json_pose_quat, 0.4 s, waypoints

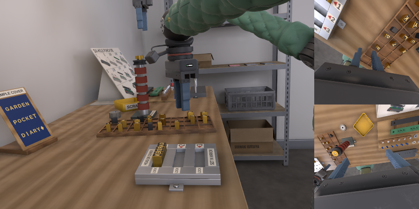R 766 -231 330, 0 0 -100, 0 -100 0, 110. L 620 159 86, 0 1 -100, 40 -92 -1, 29. Camera 610 861 234, 11 -97 -20, -99 -10 -7
{"right": {"position": [0.766, -0.231, 0.330], "rotation": [0.001, 1.000, 0.000, -0.001], "gripper": 0.110}, "left": {"position": [0.620, 0.159, 0.086], "rotation": [0.003, -0.979, -0.206, 0.000], "gripper": 0.029}}

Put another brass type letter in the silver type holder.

{"right": {"position": [0.766, -0.232, 0.329], "rotation": [0.001, 1.000, 0.000, 0.000]}, "left": {"position": [0.600, 0.072, 0.074], "rotation": [0.000, -1.000, 0.020, 0.001]}}
